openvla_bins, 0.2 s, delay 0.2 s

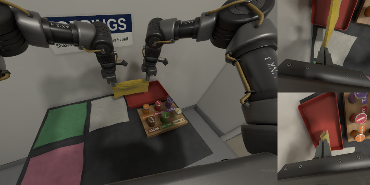R 58 -92 613, -5 56 82, 26 80 -53, 3. L -156 -50 573, -6 56 82, 27 80 -53, 3. Base. Head -9 46. Camera 569, 0 -70 -72

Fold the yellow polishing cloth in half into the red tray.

143 119 136 137 125 127 10 143 120 135 137 124 129 0 128 128 128 128 128
